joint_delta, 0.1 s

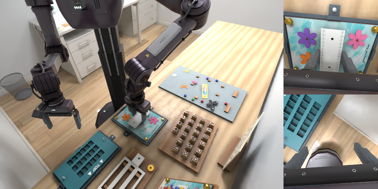R joints 13 -1 -16 95 -19 -99 35, 519 -104 110, 17 -6 -98, -1 -100 6, 110. L joints 73 43 -105 96 -64 -16 101, 433 199 36, 1 0 -100, 63 78 0, 49. Torso joints 839. Base. Camera 876 243 646, -69 -4 -72, 0 100 -5

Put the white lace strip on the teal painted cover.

L495498499495505498497495 B500500500
